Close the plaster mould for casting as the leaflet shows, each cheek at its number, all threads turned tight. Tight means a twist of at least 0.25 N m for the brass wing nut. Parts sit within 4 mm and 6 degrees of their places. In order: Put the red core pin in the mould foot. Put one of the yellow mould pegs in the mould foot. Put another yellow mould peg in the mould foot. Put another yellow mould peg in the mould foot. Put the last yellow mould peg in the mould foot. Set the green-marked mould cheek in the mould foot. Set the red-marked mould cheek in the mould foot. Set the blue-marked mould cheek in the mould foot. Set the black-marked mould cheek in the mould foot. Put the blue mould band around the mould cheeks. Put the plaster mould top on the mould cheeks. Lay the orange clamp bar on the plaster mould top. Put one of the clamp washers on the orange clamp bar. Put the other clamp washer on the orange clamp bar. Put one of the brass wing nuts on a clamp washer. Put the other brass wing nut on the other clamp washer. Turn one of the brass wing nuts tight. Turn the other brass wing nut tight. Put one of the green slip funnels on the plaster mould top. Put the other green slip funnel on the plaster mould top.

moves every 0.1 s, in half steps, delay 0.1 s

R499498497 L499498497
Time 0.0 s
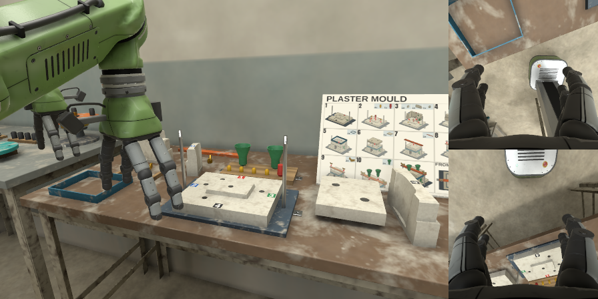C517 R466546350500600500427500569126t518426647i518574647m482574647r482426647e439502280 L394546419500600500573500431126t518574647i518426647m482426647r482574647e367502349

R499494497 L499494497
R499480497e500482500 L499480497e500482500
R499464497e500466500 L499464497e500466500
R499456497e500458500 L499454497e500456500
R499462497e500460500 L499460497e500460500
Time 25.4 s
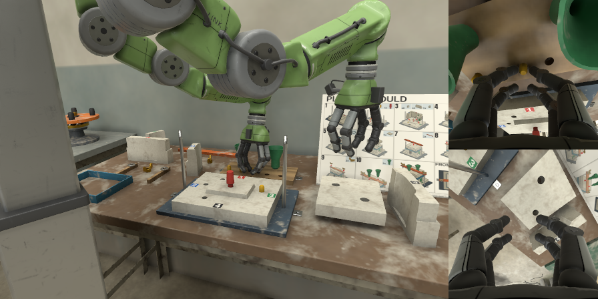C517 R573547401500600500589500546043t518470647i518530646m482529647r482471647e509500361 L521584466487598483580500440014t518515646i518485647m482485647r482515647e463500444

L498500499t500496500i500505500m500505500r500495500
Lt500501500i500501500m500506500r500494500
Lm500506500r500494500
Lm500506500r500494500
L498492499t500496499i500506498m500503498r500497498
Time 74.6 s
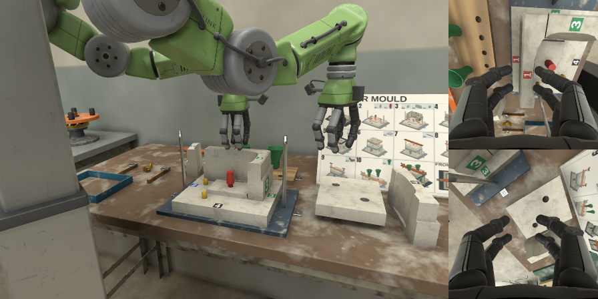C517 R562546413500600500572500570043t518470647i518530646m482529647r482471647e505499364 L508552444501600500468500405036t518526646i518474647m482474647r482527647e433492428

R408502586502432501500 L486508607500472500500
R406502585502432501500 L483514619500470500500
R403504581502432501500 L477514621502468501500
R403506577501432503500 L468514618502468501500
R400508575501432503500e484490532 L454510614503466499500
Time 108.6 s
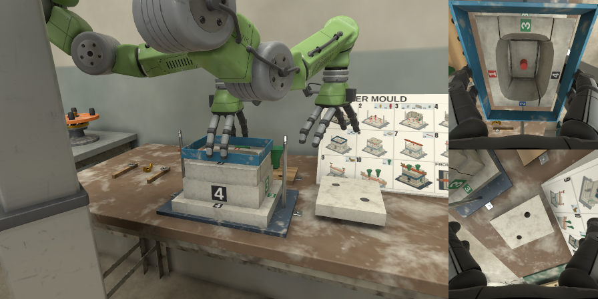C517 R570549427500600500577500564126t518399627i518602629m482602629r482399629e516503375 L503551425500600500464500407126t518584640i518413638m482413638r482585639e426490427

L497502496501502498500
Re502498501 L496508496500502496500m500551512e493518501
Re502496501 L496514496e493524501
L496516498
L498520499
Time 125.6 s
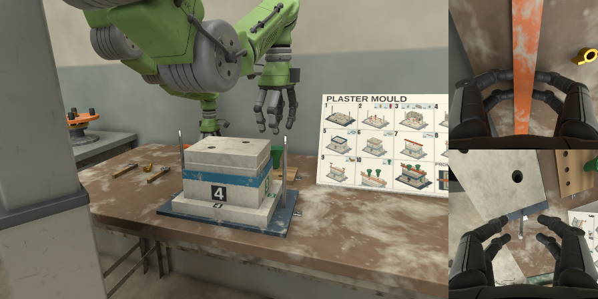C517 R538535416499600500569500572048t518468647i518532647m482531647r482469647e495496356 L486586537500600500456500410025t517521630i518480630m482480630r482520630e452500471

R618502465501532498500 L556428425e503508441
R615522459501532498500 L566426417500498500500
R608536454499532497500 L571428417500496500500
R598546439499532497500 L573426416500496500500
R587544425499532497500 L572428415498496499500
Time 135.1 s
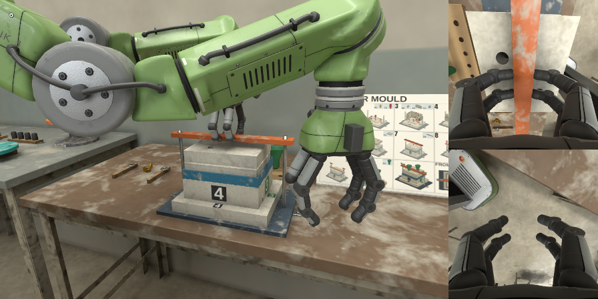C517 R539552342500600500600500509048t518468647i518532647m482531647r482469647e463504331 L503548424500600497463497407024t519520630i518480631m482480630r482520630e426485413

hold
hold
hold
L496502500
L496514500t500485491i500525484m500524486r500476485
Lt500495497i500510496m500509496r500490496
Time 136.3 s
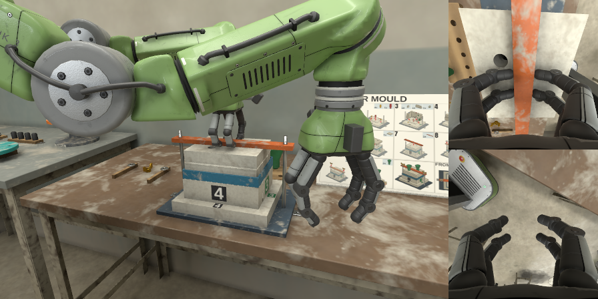C517 R539552342500600500600500509048t518468647i518532647m482531647r482469647e464504331 L503550424501600497464498407030t519524631i518478631m482478630r482522631e426486413

Lt500505500i500489500m500489501r500510500
Li500491499m500490500r500508499
L495500502i500494500m500492501r500503500
L495486502m500494501r500499500
L497472501i500501501r500497500
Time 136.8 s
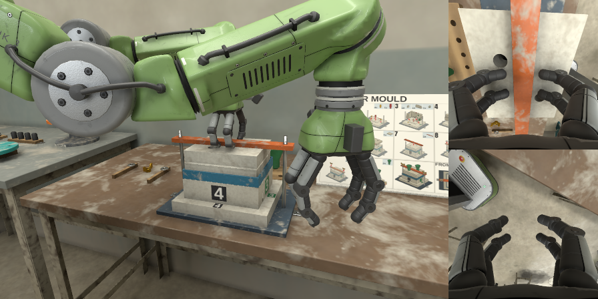C517 R539552342500600500600500509048t518468647i518532647m482531647r482469647e464504331 L503550424501600497464498407048t519530631i518466630m482467630r482533631e426486413

L497462501i500504500m500502500e504488502
L496462500m500505500e504488502
L496476498i500503500e504492502
Le504496500
L497498501
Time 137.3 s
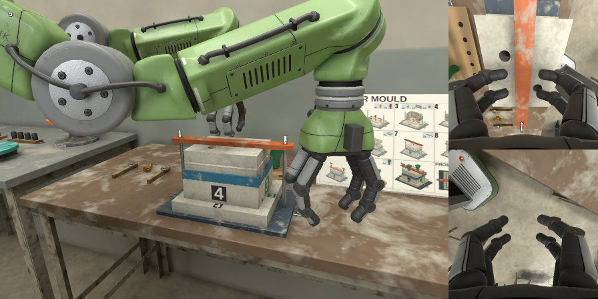C517 R539552342500600500600500509048t518468647i518532647m482531647r482469647e464504331 L503542424501600497464497407045t519530631i518469630m482469631r482530631e426483413

hold
hold
hold
Lt499502502i500498502m500499502r500501502
Lt499510509i500489510m500489510r500511510
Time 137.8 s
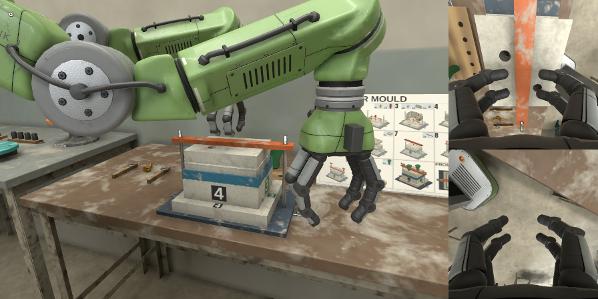C517 R539552342500600500600500509048t518468647i518532647m482531647r482469647e464504331 L503542424500600497464497407045t519530631i518469631m482469631r482530631e426483413

Lt500524515i500473516m500473516r500527516
Lt500533513i500468513m500468513r500533513
Lt500529506i500474506m500473506r500527506
Lt500518500i500482500m500482500r500518500
Lt500510498
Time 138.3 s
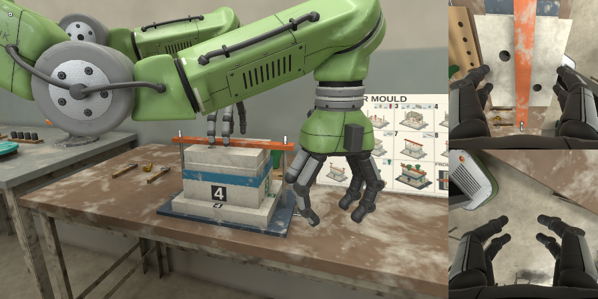C517 R539552342500600500600500509048t518468647i518532647m482531647r482469647e464504331 L503542424500600497464497407123t518569648i518431647m482430647r482570647e426483413

Lt500505499
Lt500502500i500499500r500501500
hold
hold
L488494514500496500500t500493500i500507500m500506500r500493500
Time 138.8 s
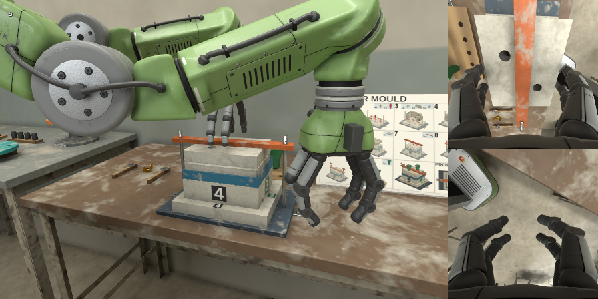C517 R539552342500600500600500509048t518468647i518532647m482531647r482469647e464504331 L503542424500600497464497407126t518574647i518426646m482426646r482574646e426483413

L479488532502490501500t500488500i500512500m500512500r500488500
L467486553501484503500t500488500i500512500m500512500r500488500
L457488568500478504500t500491500i500512500m500511500r500488500
L446492580502474505500t500494500i500512500m500511500r500488500
L437492589502470505500t500496500i500512500m500511500r500488500
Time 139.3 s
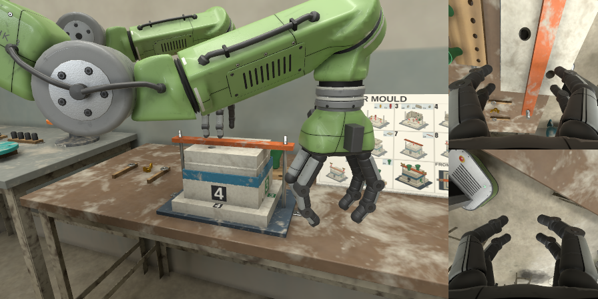C517 R539552342500600500600500509048t518468647i518532647m482531647r482469647e464504331 L495540439498600498479497402098t518558647i518444647m482443647r482556647e422482418

L428496589502468505500t500495500i500512500m500511500r500488500e467504526
L422502584502466505500t500493500i500512500m500511500r500488500e466508523
L417512577504466506500t500492500i500512500m500512500r500488500e462510519
L411520570503468508500t500491500i500512500m500512500r500488500e460512513
L407530561501468507500t500491500i500512500m500512500r500488500
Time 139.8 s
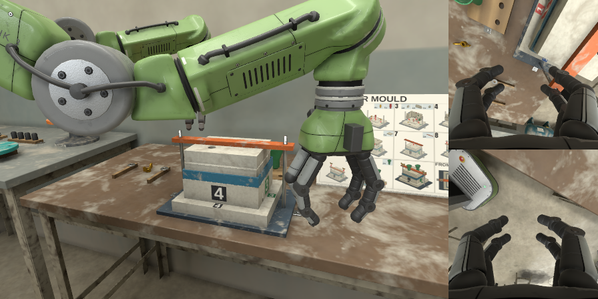C517 R538552342500600500600500509048t518468647i518532647m482531647r482469647e464504331 L474542460494600498509498400069t518547647i518462647m482461647r482538647e411484423

L408538554499468506500t500491500i500505500m500510500r500495500
L407544552499468506500t500491500i500505500m500505500r500495500
L408550550501468507500t500488500m500504500
L409554548501468507500t500496499i500507499m500507499r500493499
L410554546499470506500t500485496i500524493m500524493r500476493
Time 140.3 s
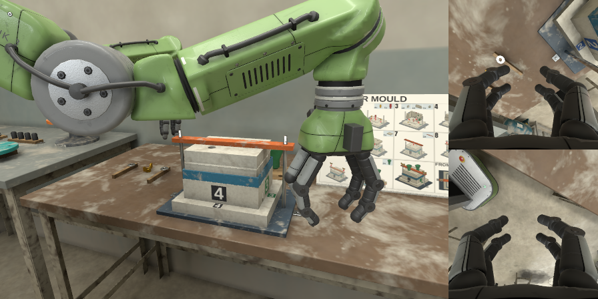C517 R538552342500600500600500509048t518468647i518532647m482531647r482469647e464504331 L450554474490599494538498408045t518533647i518471647m482471647r482529647e400489425

L410552546500470504500t500496500i500499500m500499500r500501500
L409552548500470504500t500499501i500493502r500507502
Re502498501 L408552550499468506500i500488503m500488503r500512503e481526520
L410550551499468506500
L412550550497470505500
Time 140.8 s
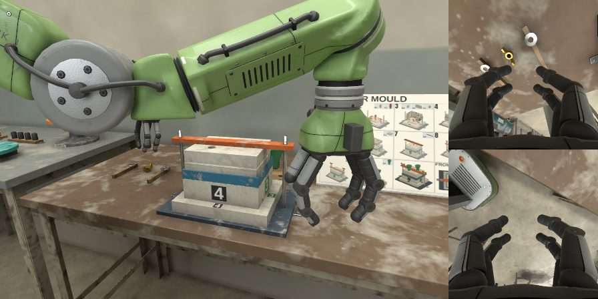C517 R538552342500600500600500509048t518468647i518532647m482531647r482469647e464504331 L427568487488599489563499422041t518529647i518472647m482472647r482528647e394495429

L416546547498470504500
L425540543500474504500
L436534535500478504500
L453526528501484503500
L469520518499488502500
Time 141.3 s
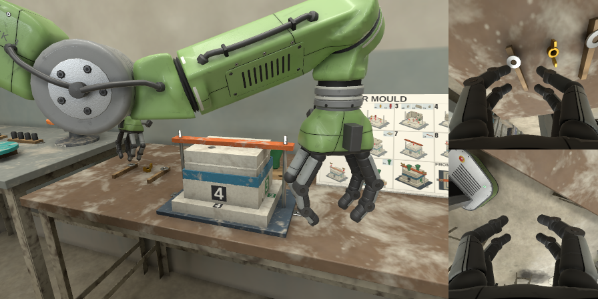C517 R538552342500600500600500509048t518468647i518532647m482531647r482469647e464504331 L408579498488598484579499438042t518529647i518471647m482471647r482529647e391497438

L485510508
L495502502502498501500
hold
hold
hold
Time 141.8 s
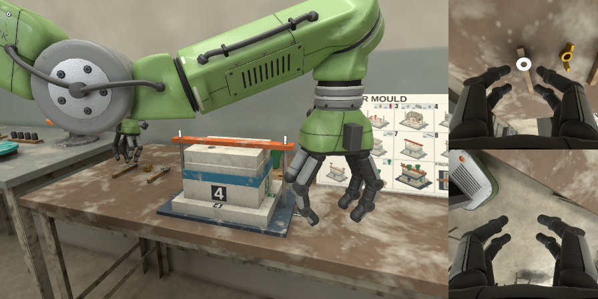C517 R538552342500600500600500509048t518468647i518532647m482531647r482469647e464504331 L407580499488598483580500440042t518529647i518471647m482471647r482529647e391497439

hold
hold
L502500496
hold
hold
hold
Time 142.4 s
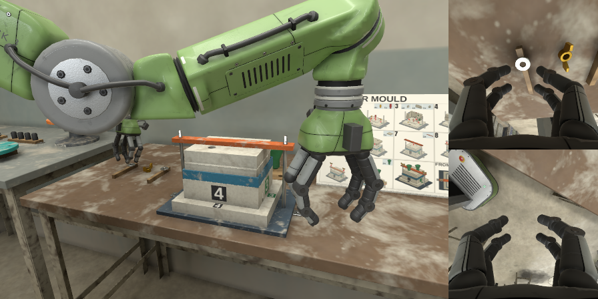C517 R538552342500600500600500509048t518468647i518532647m482531647r482469647e464504331 L407580499488598483580500440042t518529647i518471647m482471647r482529647e391498439

L496510498
L495522497t500497500i500503500m500503500r500497500
L495528497t500491500i500508500m500509500r500491500
L496524498t500496500i500503500m500502500r500497500
L498514499t500495499i500508498m500508498r500493498
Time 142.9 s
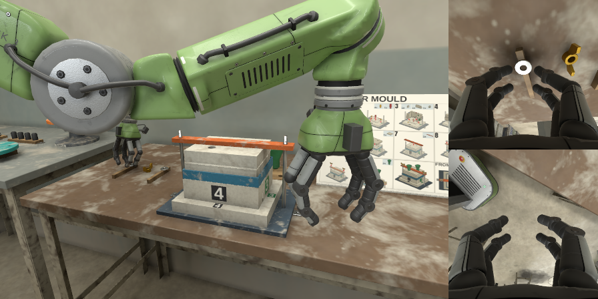C517 R538552342500600500600500509048t518468647i518532647m482531647r482469647e464504331 L406585499488598483580500440031t518523647i518476647m482477647r482523647e391499440

Lt500498500i500502500m500503500r500498500
Lt500495500i500504500m500505500r500496500
Li500503501m500503501r500497501
Lt500499500i500501500m500501500r500499500
Lt500497498i500506498m500505498r500496498
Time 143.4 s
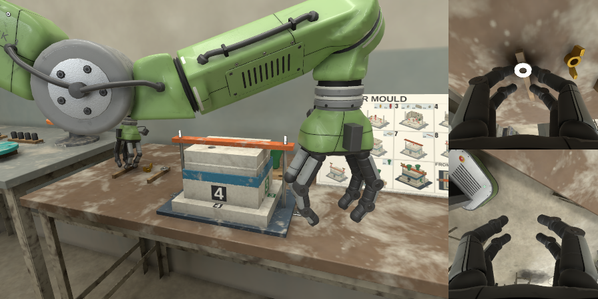C517 R538552342500600500600500509048t518468647i518532647m482531647r482469647e464504331 L406586499488598483580500440026t518520647i518478647m482482647r482519647e391499440

L499496497t500495498i500509497m500507497r500493497
L501484498r500494498
L504470496498502499500t500494498i500509497m500504499r500496499
L518460482498510499500
L537454467500518500500
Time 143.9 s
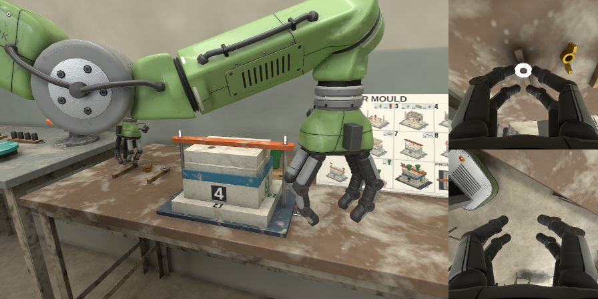C517 R538552342500600499600500509048t518468647i518532647m482531647r482469647e464504331 L408581497488598483578499438024t518520646i518480646m482489644r482513644e391498438

L556450452500526500500i500508498
L572446442500532500500
L577442436500534500500e513486460
L579438437498536499500e515484465
Re502506501 L577438436498534499500e516478472
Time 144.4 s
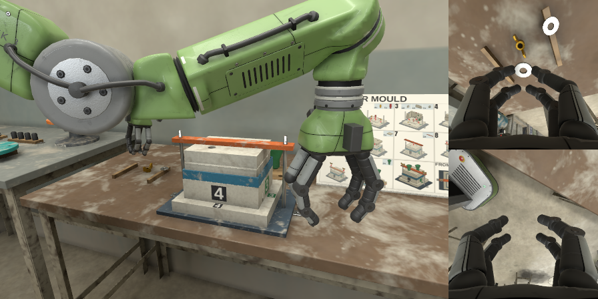C517 R539552342500600499600500509048t518468647i518532647m482531647r482469647e464504331 L426566483483598489558500418024t518520646i518480646m482489644r482512644e394494426

L577438436498534499500e518478478
L578440434498534499500e521486481
L580438435498534499500e525486486
L580438435497536501500e530486490
L579434437497536501500e535482493
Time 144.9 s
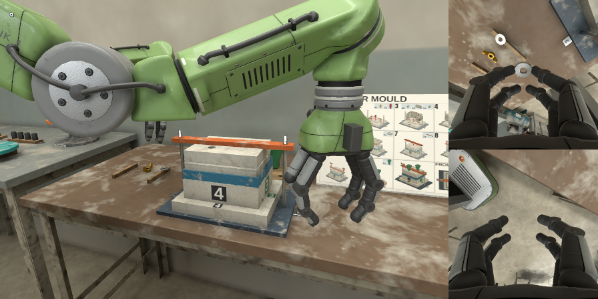C517 R538552342500600499600500509048t518468647i518532647m482531647r482469647e464505331 L446550466480598494530501405024t518520646i518480646m482489644r482512644e399490421

L578432438498538499500e538482495
L575432439498538499500e541474494
L564440438498536499500
L552452437498532499500
L529474434498524499500e512492481
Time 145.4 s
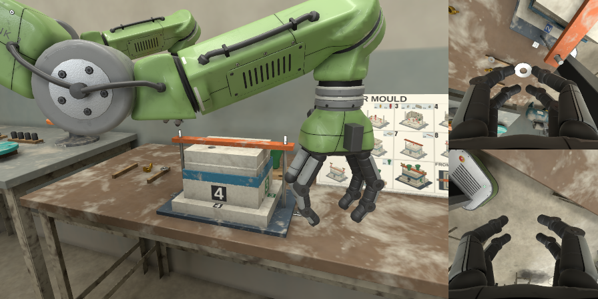C517 R539552342500600500600500509048t518468647i518532647m482531647r482469647e464504331 L465535450480598501497500400024t518520646i518480646m482489644r482512644e407483418

L510490436498518499500e497504479
L495504448e488510480
L489508463498504499500e487508487
L489510481e492508494
Le498502499
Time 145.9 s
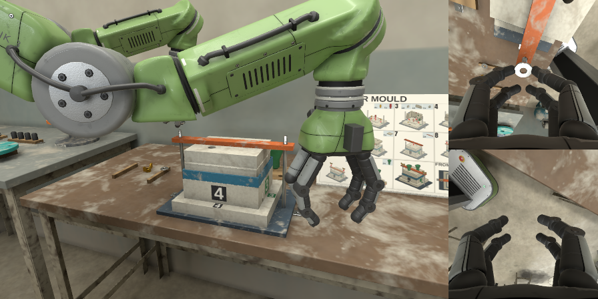C517 R538552342500600500600500509048t518468647i518532647m482531647r482469647e464505331 L465535438480598502488500401024t518520646i518480646m482489644r482512644e405485413

hold
hold
hold
hold
L496498500
L495498502
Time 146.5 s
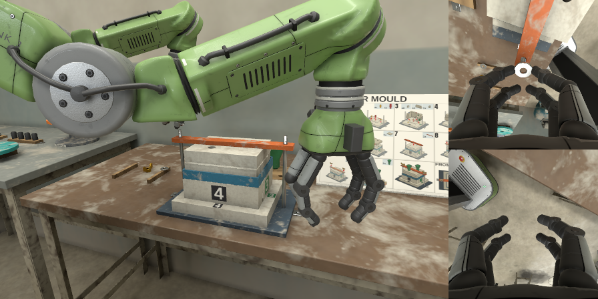C517 R539552342500600500600500509048t518468647i518532647m482531647r482469647e464505331 L465535438480598502488499401024t518520646i518480646m482489644r482512644e405485413

hold
hold
hold
L499508497502500501500
L499518497
L499522497503500499500
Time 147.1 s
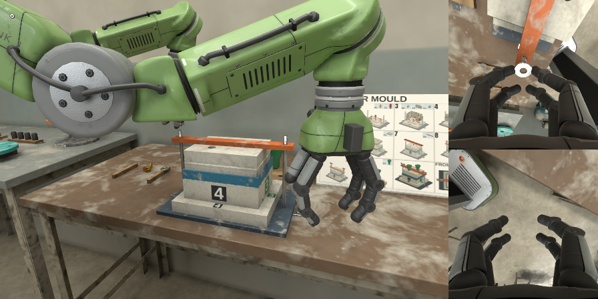C517 R539552342500600500600500509048t518468647i518532647m482531647r482469647e464505331 L465536438479598502488500401024t518520646i518480646m482489644r482512644e405486413

L498520499
L498524499
L497524501
L497516501
hold
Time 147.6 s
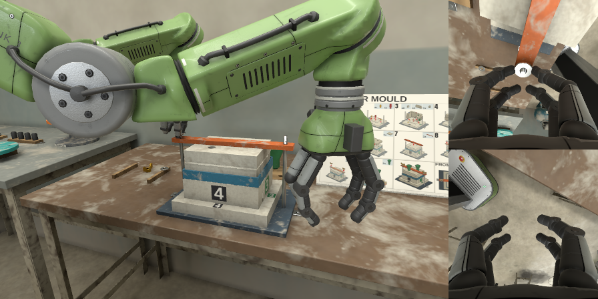C517 R539552342500600500600500509048t518468647i518532647m482531647r482469647e464505331 L465542438480598503488501401024t518520646i518480646m482489644r482512644e404490413

hold
hold
Lt500497500i500505499
Lt500501500i500501500
Li500499500m500499500r500501500
Lt500501500i500498500m500498500r500502500
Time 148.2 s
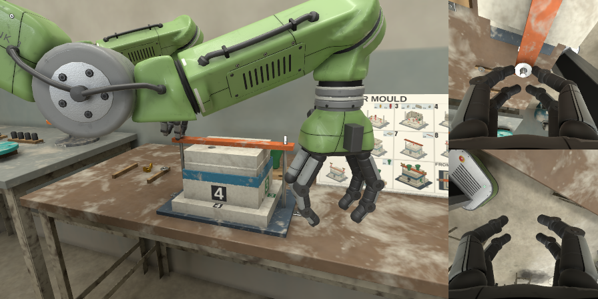C517 R539552342500600500600500509048t518468647i518532647m482531647r482469647e464505331 L465543438480598503488501401026t518521647i518479647m482489644r482512644e404490413

Lt500502500i500497500m500497500r500503500
Lt500503499m500496500r500504500
Lt500505500i500495500m500489502r500509502
Li500496500m500489502r500510502
Lm500490502r500509502
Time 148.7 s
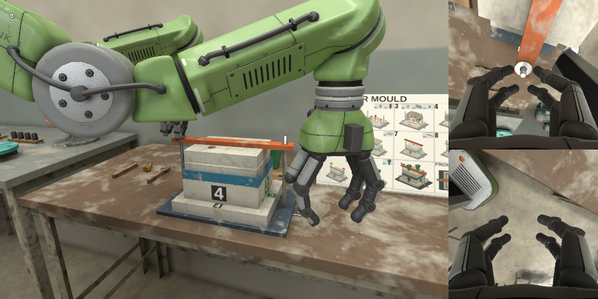C517 R539552342500600500600500509048t518468647i518532647m482531647r482469647e464505331 L465543438480598503488501401035t518525646i518475647m482481645r482519645e404490413

hold
L498492499
L498478499e504490502
L498468499t500503500i500498500m500497500r500503500e505486503
L499464502
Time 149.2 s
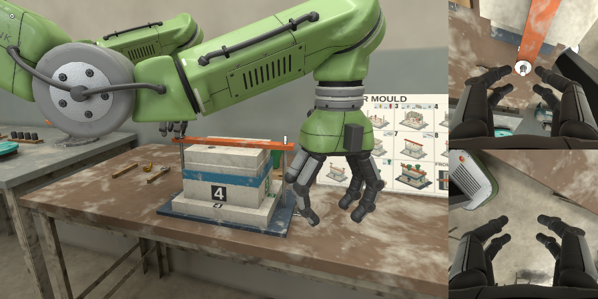C517 R539552342500600500600500509048t518468647i518532647m482531647r482469647e464505331 L465540438480598503488501401038t518527647i518473647m482474646r482526646e405488413

L509468509500506500500t500502500
L525478522500512500500
L539492538499522502500
L544504551500530500500
L529518557500534500500e531514522
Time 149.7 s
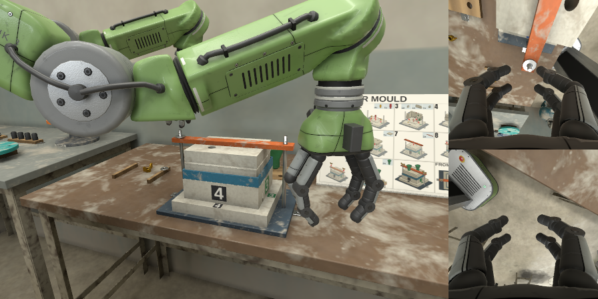C517 R538552342500600500600500509048t518468647i518532647m482531647r482469647e464505331 L472535444480598505477500403042t518529647i518471647m482471646r482529646e413486417

L501530556501534498500e505516516
Re502500501 L469544558501538498500e478532509
L444556559501542498500
L436568564500548500500
L444578568500554500500
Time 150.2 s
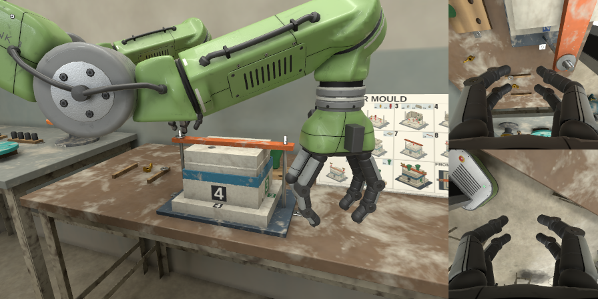C517 R539552342500600500600500509048t518468647i518532647m482531647r482469647e464505331 L468546459483598511445500416042t518529647i518471647m482471646r482529646e408496419

L448582572500556500500
L447580574500556500500
L441576573501554498500
L436572571503554499500
L438564565503550499500
